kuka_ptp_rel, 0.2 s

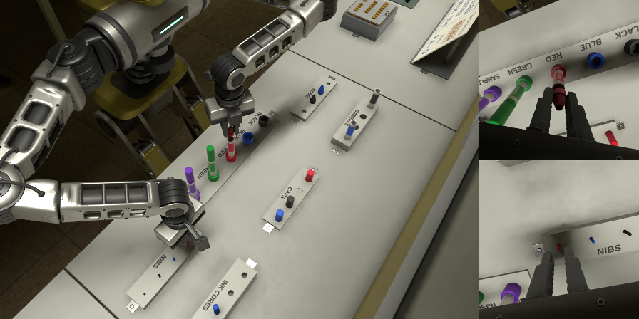R joints 90 68 -110 116 -99 72 -130, 370 -297 64, 0 0 -100, -1 -100 0, 16. L joints 95 11 -99 116 -89 81 72, 294 -22 136, 0 0 -100, 53 84 0, 18. Torso joints 366. Base. Camera 667 -479 906, -33 43 -84, 80 60 0

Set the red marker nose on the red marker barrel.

R: PTP_REL {A1 -0.68, A2 -0.27, A3 -0.21, A4 -0.42, A5 -0.50, A6 -0.70, A7 0.04}
L: PTP_REL {A1 -0.43, A2 -0.20, A3 -0.43, A4 -0.37, A5 -0.53, A6 -0.29, A7 -0.12}
L: GRIP(14.4)
